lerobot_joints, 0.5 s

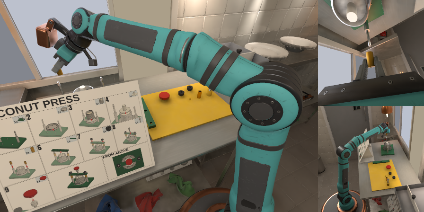R joints -34 9 80 29 54 -42, 692 532 234, 28 67 -69, -92 39 0, 19. Base. Camera 4 398 533, 70 -30 -64, -39 -92 1
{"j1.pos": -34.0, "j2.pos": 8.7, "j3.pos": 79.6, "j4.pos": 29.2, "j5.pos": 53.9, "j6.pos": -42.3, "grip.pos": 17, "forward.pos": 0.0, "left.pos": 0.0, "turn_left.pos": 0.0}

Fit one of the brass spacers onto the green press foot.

{"j1.pos": -34.9, "j2.pos": 10.4, "j3.pos": 80.4, "j4.pos": 31.2, "j5.pos": 51.8, "j6.pos": -45.1, "grip.pos": 9, "forward.pos": 0.0, "left.pos": -0.1, "turn_left.pos": 0.0}
